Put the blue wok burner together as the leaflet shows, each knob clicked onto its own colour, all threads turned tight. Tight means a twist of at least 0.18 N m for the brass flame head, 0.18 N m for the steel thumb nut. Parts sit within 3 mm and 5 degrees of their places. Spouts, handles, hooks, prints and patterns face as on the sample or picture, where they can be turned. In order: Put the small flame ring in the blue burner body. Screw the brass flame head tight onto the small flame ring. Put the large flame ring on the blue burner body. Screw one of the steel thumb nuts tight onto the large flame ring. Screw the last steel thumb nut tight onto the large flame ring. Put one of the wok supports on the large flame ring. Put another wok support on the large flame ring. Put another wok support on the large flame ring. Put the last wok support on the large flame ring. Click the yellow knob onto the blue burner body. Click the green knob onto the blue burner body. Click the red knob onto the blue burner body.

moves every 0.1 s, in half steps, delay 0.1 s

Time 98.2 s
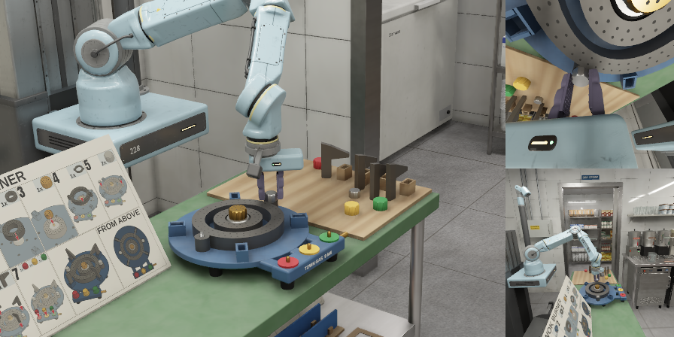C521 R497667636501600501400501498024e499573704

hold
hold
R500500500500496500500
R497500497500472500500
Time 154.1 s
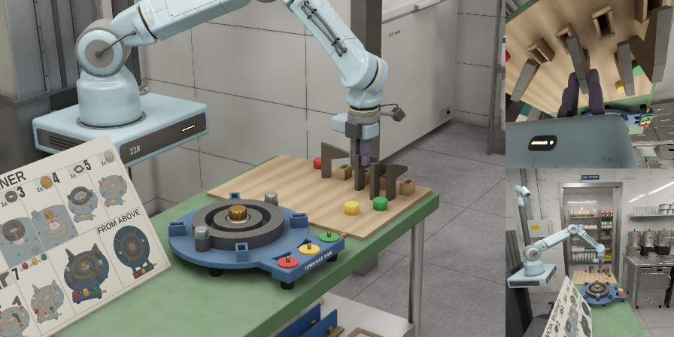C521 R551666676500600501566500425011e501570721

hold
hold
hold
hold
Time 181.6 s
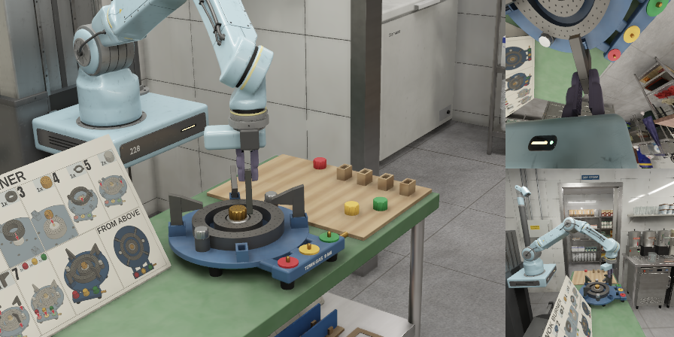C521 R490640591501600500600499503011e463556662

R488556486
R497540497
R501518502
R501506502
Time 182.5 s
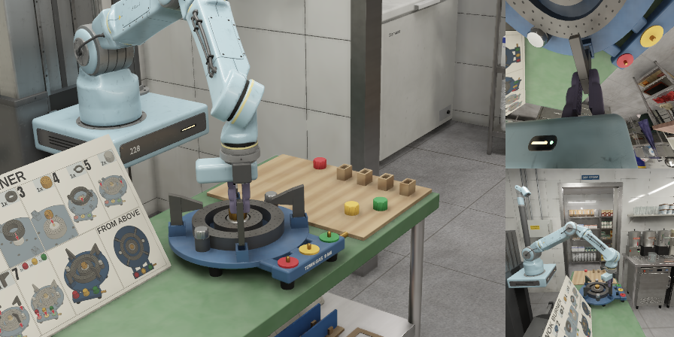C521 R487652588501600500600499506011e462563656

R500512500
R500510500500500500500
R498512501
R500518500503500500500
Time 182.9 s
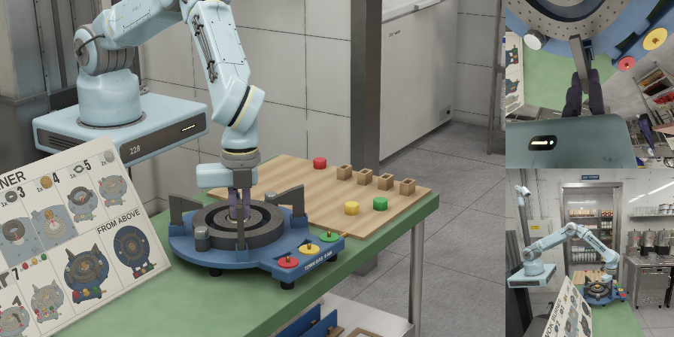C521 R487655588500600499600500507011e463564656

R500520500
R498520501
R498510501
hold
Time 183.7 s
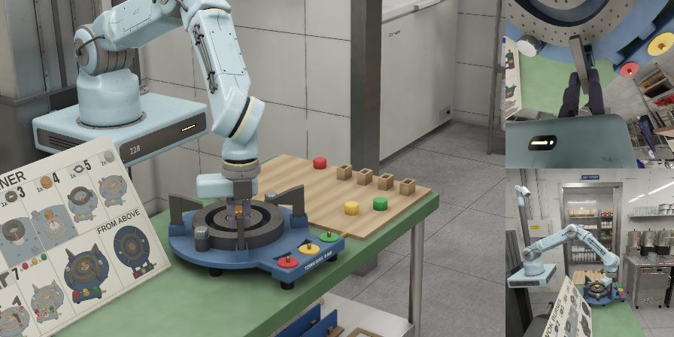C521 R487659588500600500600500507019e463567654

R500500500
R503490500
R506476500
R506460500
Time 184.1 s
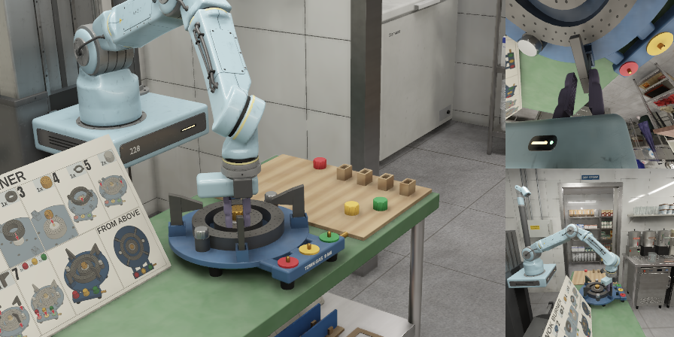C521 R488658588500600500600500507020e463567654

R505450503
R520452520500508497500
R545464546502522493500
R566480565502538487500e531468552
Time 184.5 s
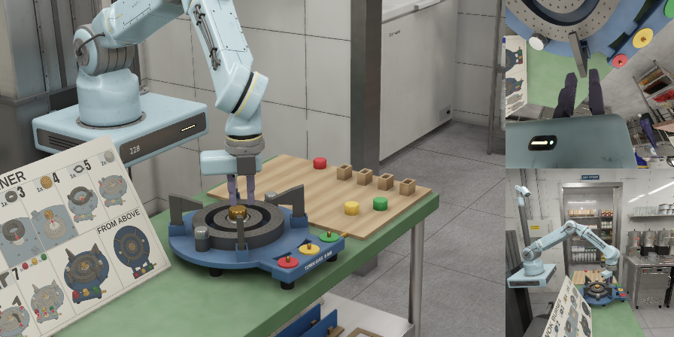C521 R491648591502600500600498503020e463561658

R574490571503552482500
R575496573503560479519
R576500574507562478500
R576502574510562478500
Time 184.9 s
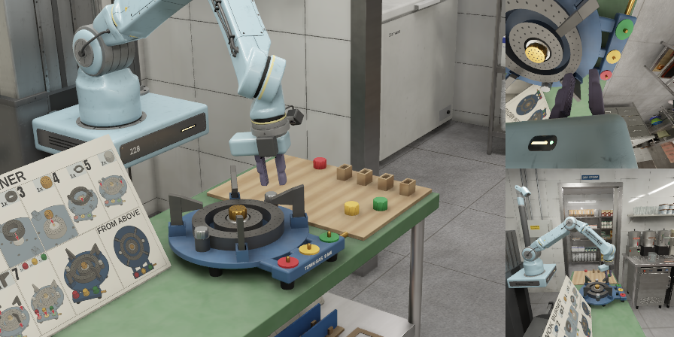C521 R507646607515599500592485464028e469554669

R576506574513562478500
R575510575515562477500
R574514574517560477500
R575520573522560476500
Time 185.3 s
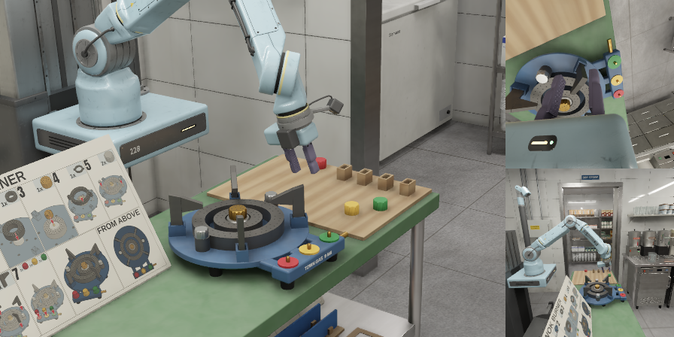C521 R523648623531595499563478425039e475551680

R574528571522558476500
R566542565525556476500
R558558556527556477500e525528505
R541570539526550478500e522538489
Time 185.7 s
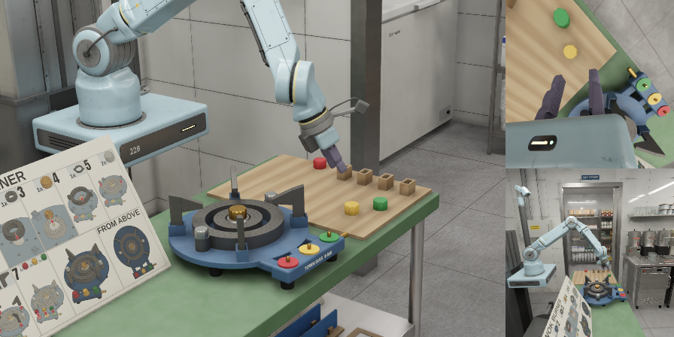C521 R538655638547589498522487403039e481552686

R526576525523540481500
R511564509515526487500
R503552500508512494500
R500532500
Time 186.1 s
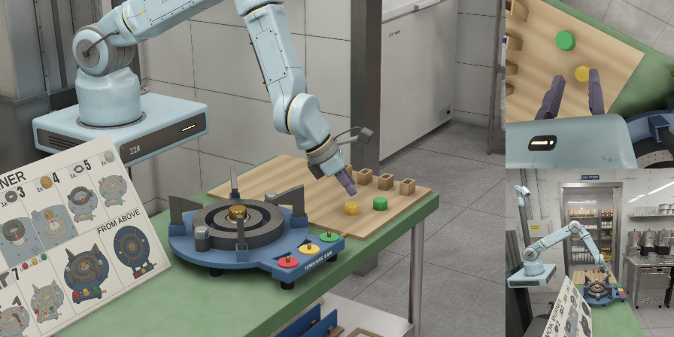C521 R543670642556583497495500400039e485561683

hold
hold
hold
hold
R500514500
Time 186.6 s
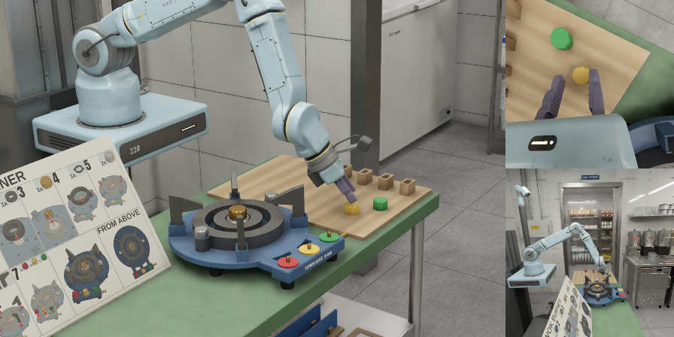C521 R543672642556583497495501400039e485564681

R500526500
R502532499
R500526500
R500518503
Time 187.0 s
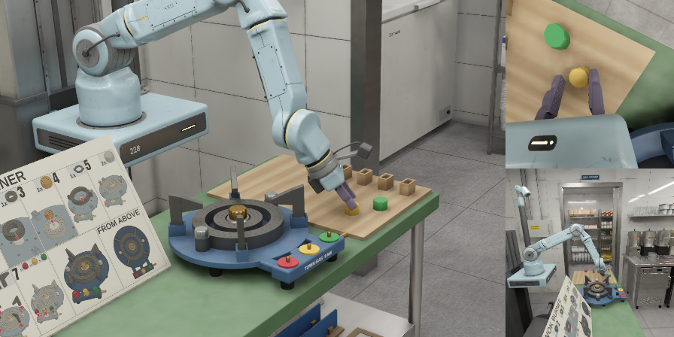C521 R543677642556583497495500400039e487567680

R501510502500500500461
R500504503
R500502503
hold
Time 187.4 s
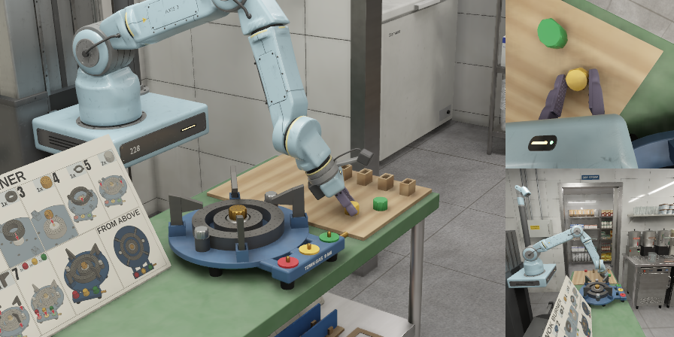C521 R543680642556583498495501400031e487569680

hold
hold
hold
hold
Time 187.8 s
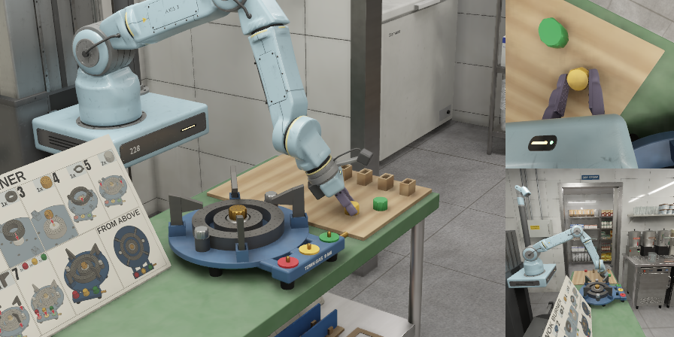C521 R543680643556583498495501400030e487569680

R500484500
R499464498
R496438495500504500500
R493422485501508502500
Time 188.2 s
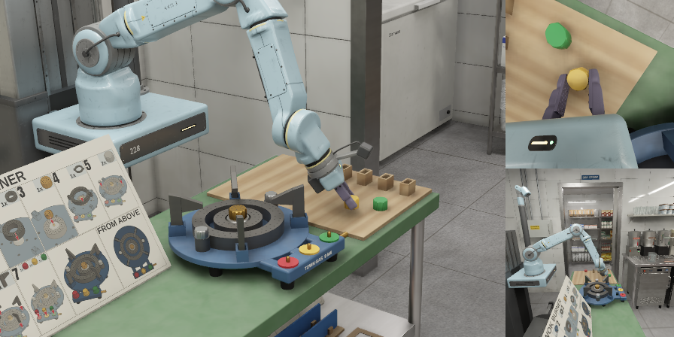C521 R543674643556583497494501400030e486566681

R482422460501514502500
R470434434500520503500
R460454416500524503500
R458472410500524503500
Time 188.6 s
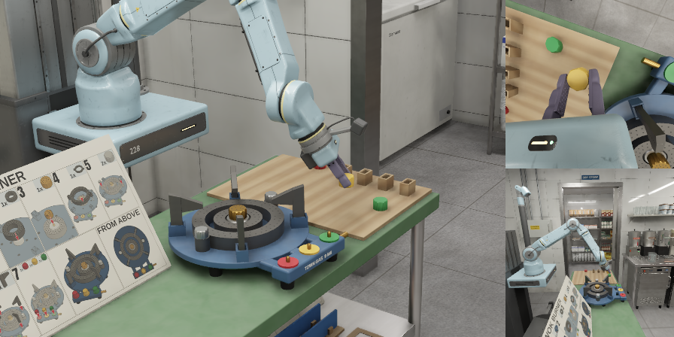C521 R538659632554584491483501402030e481556682

R455484404500522500500
R454490406500522500500
R452494404500524500500
R454500403499524498500
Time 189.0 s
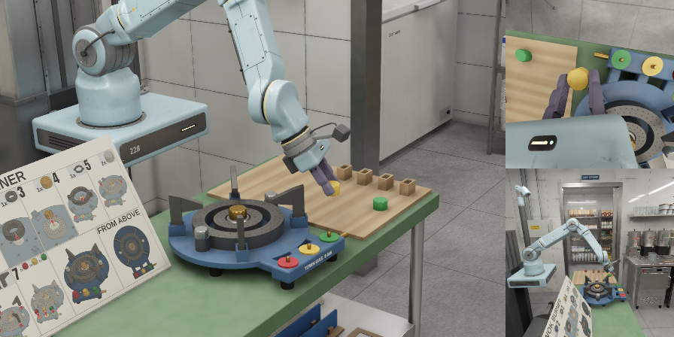C521 R528656612551584482466501406030e477557676

R454508403499522498500
R455512407499522498500
R462526422499520498500
R470536437499516498500
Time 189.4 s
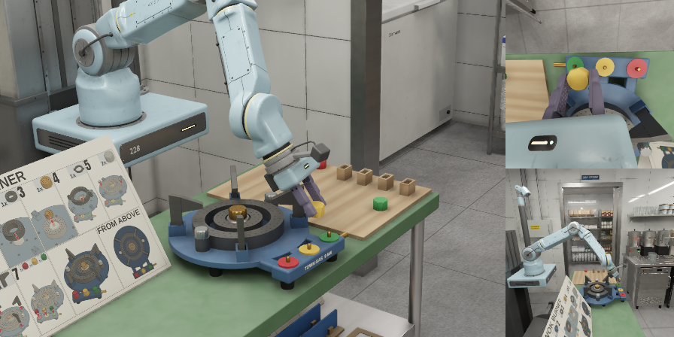C521 R518658591548584474450501413030e475564667

R482540463499510498500
R494532487
R499520498
R501508502
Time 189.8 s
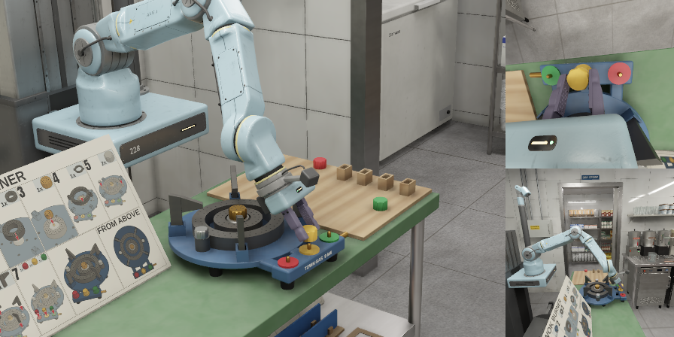C521 R515665585547583470445501416030e474571661

hold
hold
R500504500
R500508500
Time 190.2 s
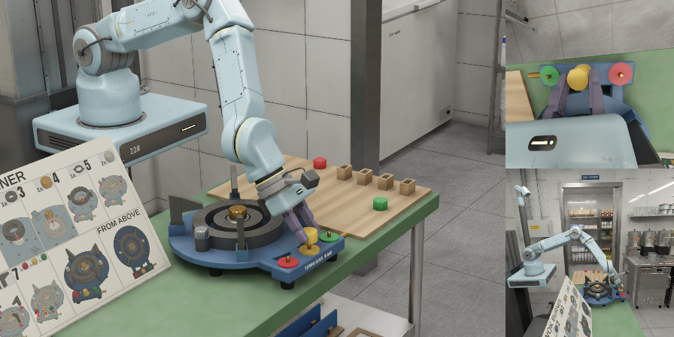C521 R515666585547583470445501416030e474572661

R500512500
R500512500
R500512500
R500512500
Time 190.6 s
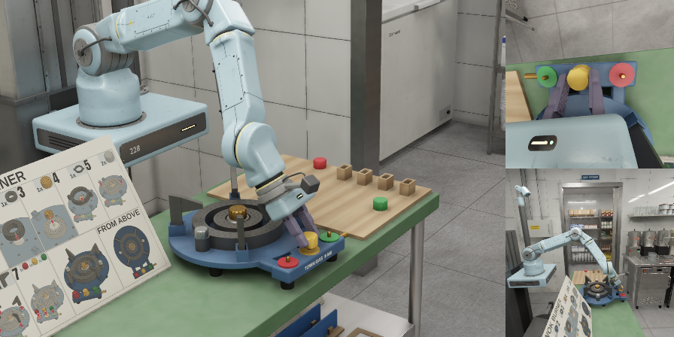C521 R515668585547583470445501416030e474573660

R500516500
R500518500
R500526500
R500532500
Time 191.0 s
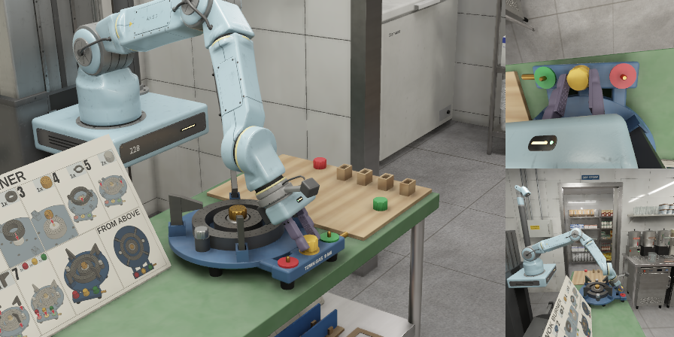C521 R515670585548582470445502416030e474575659

R500534500
hold
hold
R500544500
R500554500e516538500
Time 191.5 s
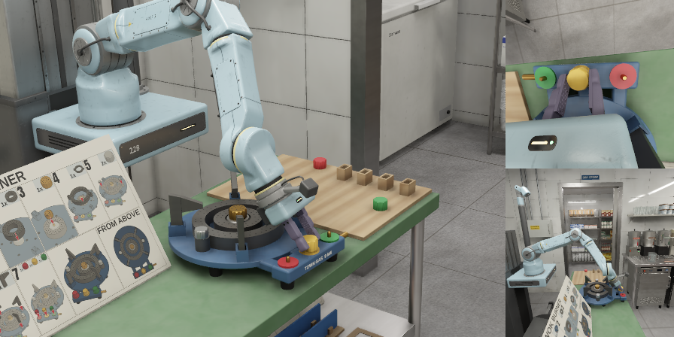C521 R515670585549582470445502416030e473575659

Re514536498
hold
R500548500
hold
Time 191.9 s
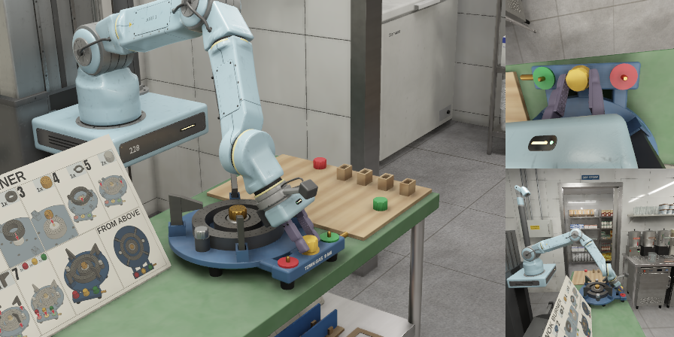C521 R515670585550581469445502416031e474576659

R500546500
R500532500
R500518500
R500506500
R500496500
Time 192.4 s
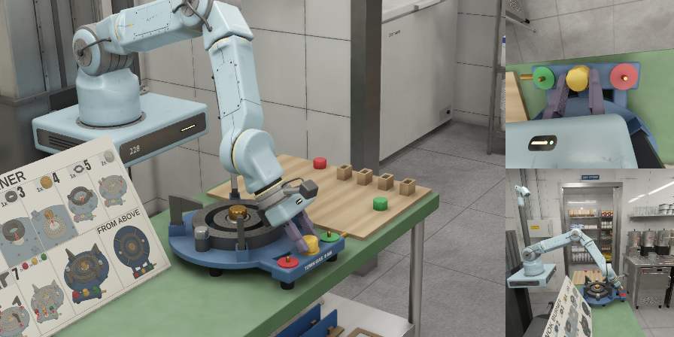C521 R515670585549582470446502416030e474575659

R500494500
hold
hold
R500494500498500501510
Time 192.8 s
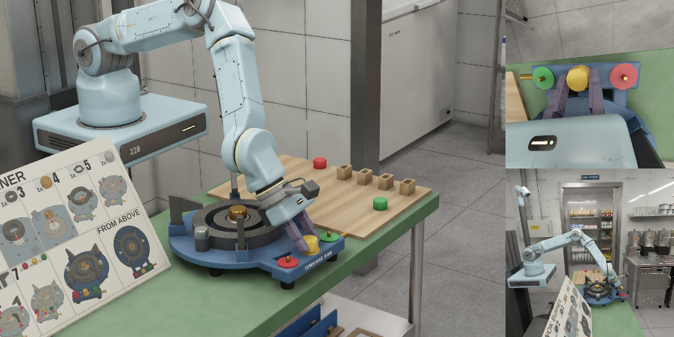C521 R515670585548583470445501416030e474575660

R500494500498500501508
hold
R498502501501500502500
R498494501
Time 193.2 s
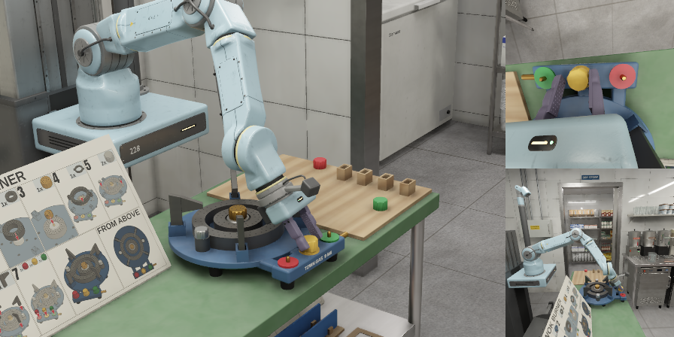C521 R515669585547583470445501416039e474575660

R497478497
R501462502500498500500
R509452513500494500500
R524452535501490502500
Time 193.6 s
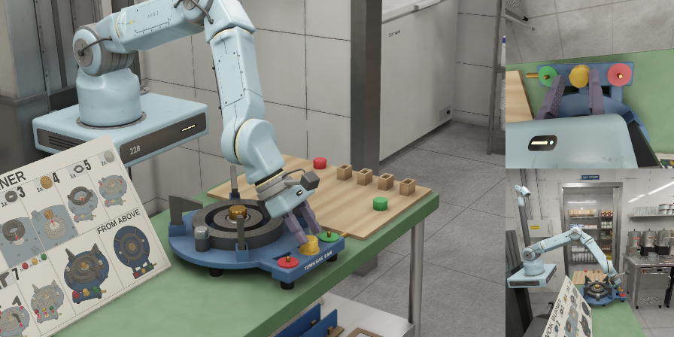C521 R515665585547583471446501416039e474572661

R542460559501486502500
R555474577501482502500
R559484584500482500500
R560492586500482500500
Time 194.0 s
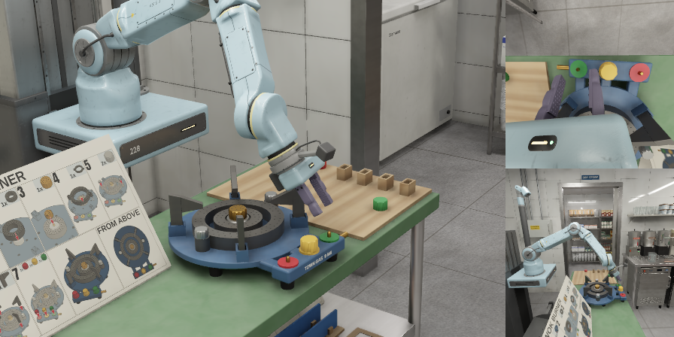C521 R523656596549584476455501411039e476564669

R560498586501482502500
R561502584501482502500
R561508587500480500500
R557512583499482498500
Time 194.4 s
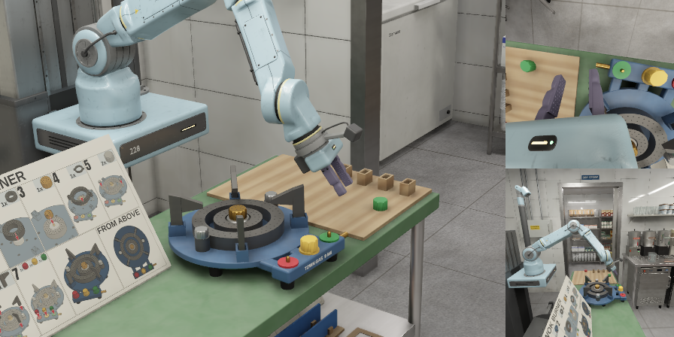C521 R536655615552584483468501405039e481560678

R559518584499482498500
R559524581502482499500e529514533
R556532578502482499500
R550542571499482498500
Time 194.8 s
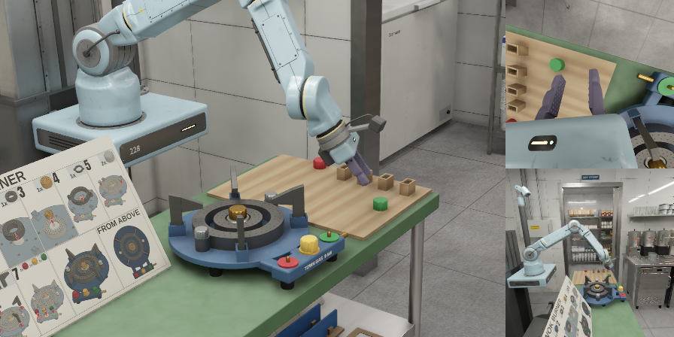C521 R549659633554583490481501402039e486560685

R539550558499484498500
R527548538500488497500
R514542520500490497500
R504526505
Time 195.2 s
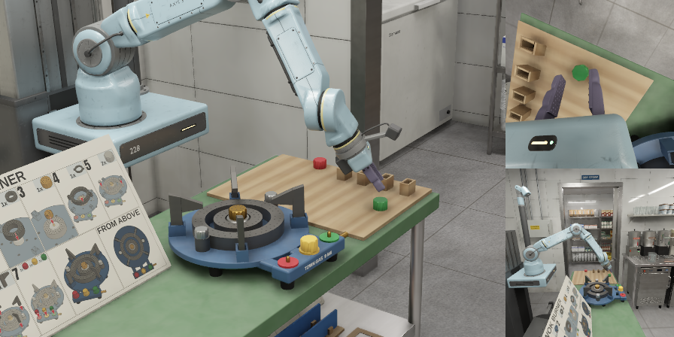C521 R558669646556583496492501400039e491567688

R501512502
hold
hold
hold
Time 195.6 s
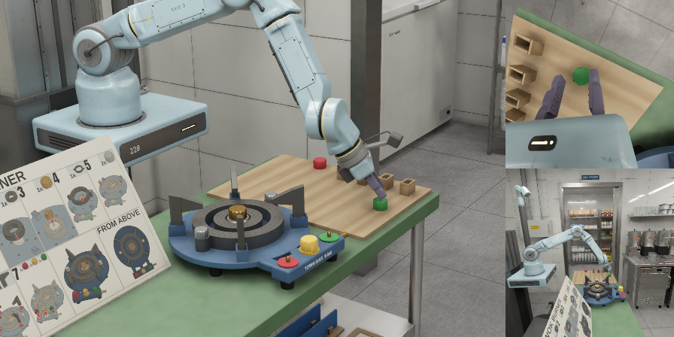C521 R558672647557582497495501400039e491570686

R500512500
R500526500
R500530500
R500526500
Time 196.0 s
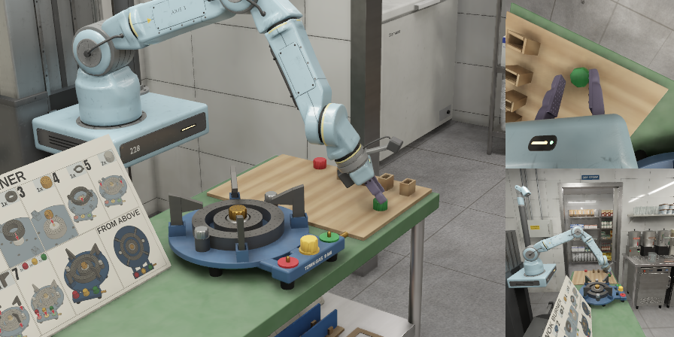C521 R558676647557582497494501400039e492571686

R500518500
R500512500500500500462
R498504501
hold
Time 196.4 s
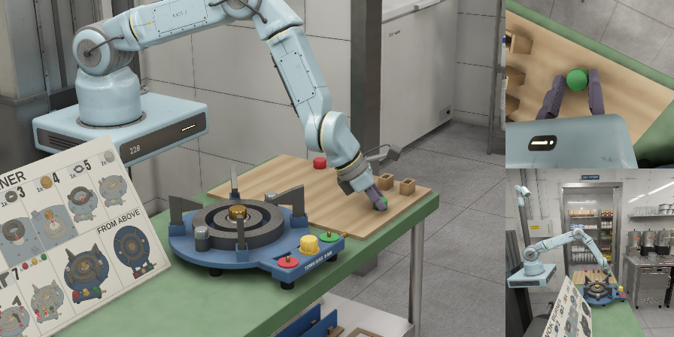C521 R558679647557582498494501400034e492575685

R500500503
hold
hold
hold
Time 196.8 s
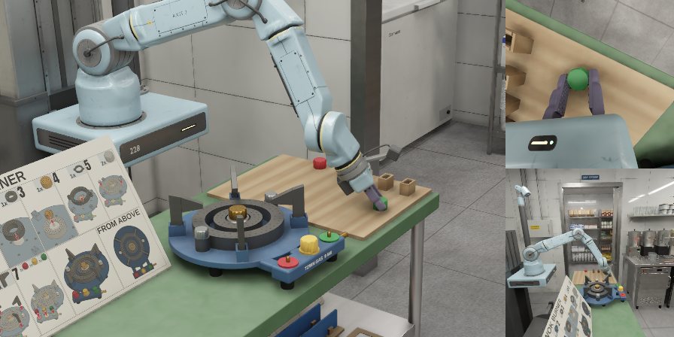C521 R558680647557582497494501400030e492574685

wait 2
R500484500
R499464498
R496440495500498500500
R494428490500496500500
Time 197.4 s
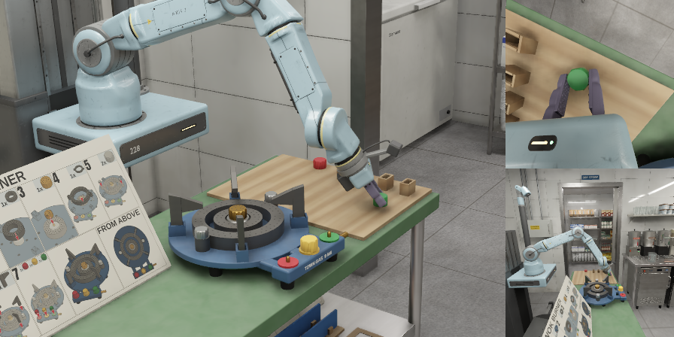C521 R558676647557582497494501400030e492572686

R483426470500492500500
R467434446501490502500
R456452427501488502500
R452468420500488500500
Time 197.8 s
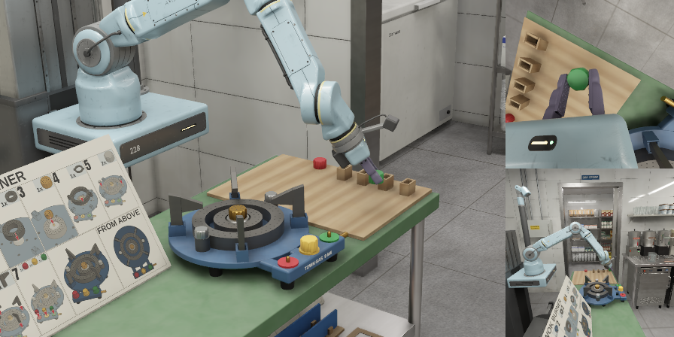C521 R554661640557582500500501400030e486562685

R451480415500488500500
R449488415500488500500
R447496414500488500500
R447502414500490500500
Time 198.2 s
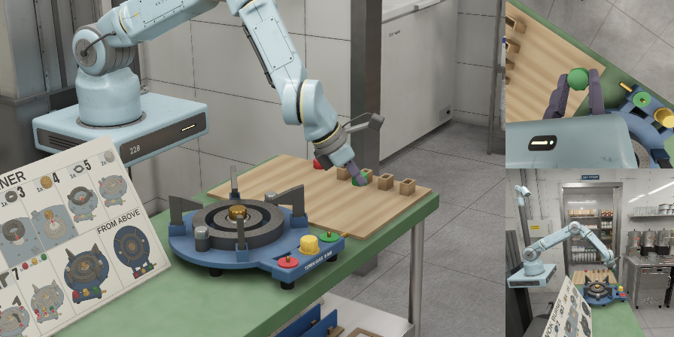C521 R544655623556583506509501400030e479563673

R450508414500490500500
R451514418500488500500
R457528429499490498500
R467538446499492498500
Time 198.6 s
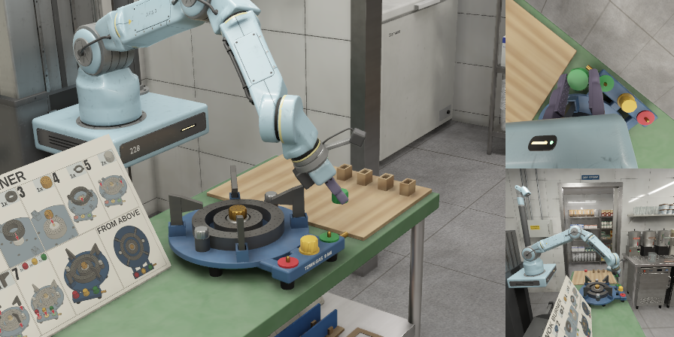C521 R533657604555583510517501401030e472571660

R484538472
R494532490
R500520497
hold
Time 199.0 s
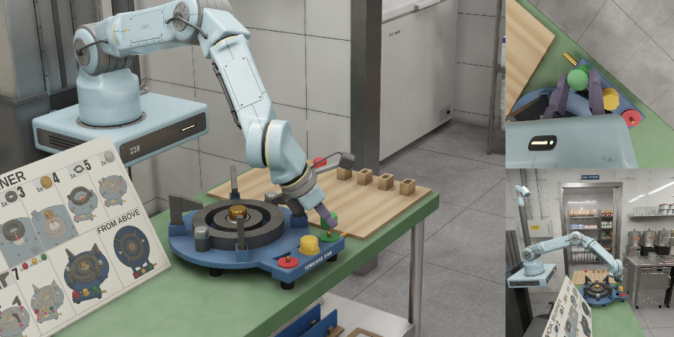C521 R528665597555582512521500402030e469580653

hold
hold
R500504503
R500508503503500500500
R500512500
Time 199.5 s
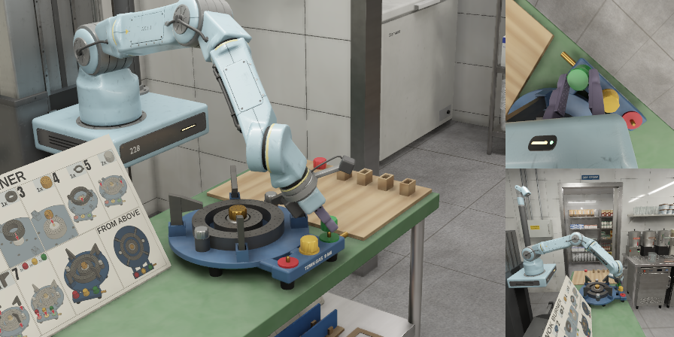C521 R528666597555582512521500402030e469581653

R499512498
R500512500
R500512500
R500516500
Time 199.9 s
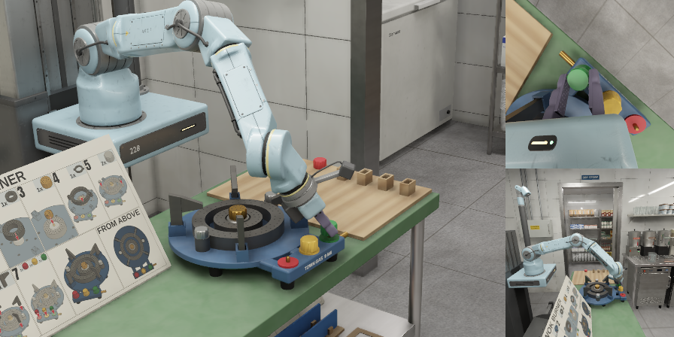C521 R528668597555582513521501402030e470583652

R500520500
R500526500
R500536500
R500546500
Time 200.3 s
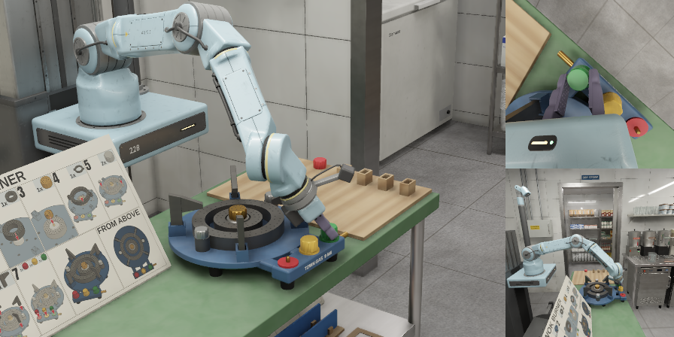C521 R528669597556582513521501402030e469584651

R498554501
hold
hold
R500534500
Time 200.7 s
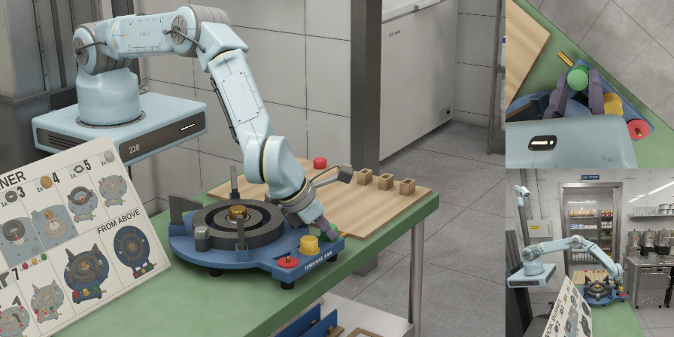C521 R528670597558581514520502402030e469586651

R500518500
R500506500
R500496500
R500494500
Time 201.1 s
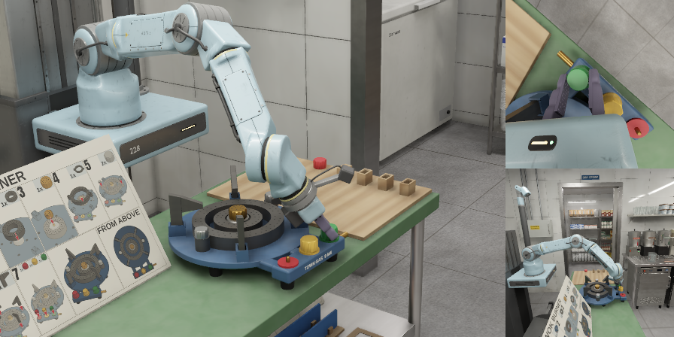C521 R528670597556582513520502402030e469584651

hold
hold
R500494500498500501510
R500494500498500501509
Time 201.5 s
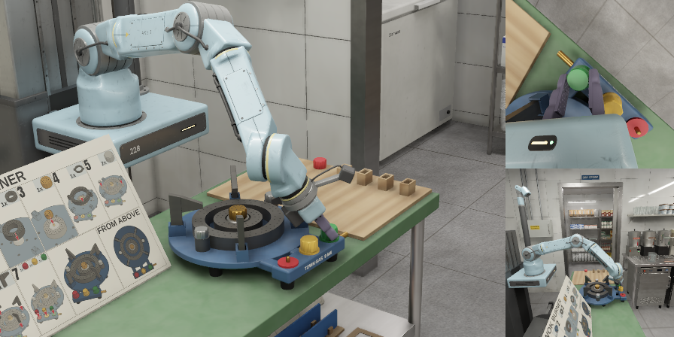C521 R528670597556582513520501402030e469584652

hold
hold
R497492500
R500476497
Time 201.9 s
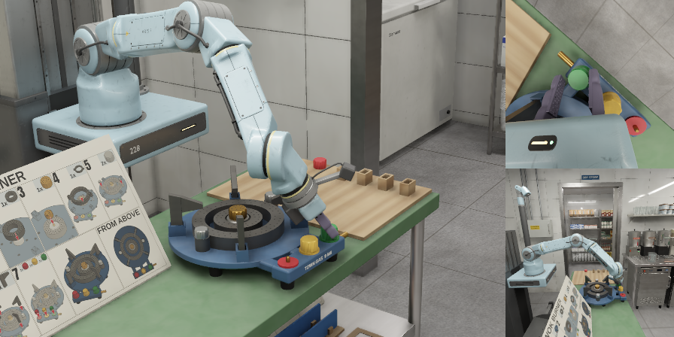C521 R528669597555582512520501402039e470583652

R500456503
R501446517e505454522
R502448546500496500500e510438536
R505460580500492500500e512426548
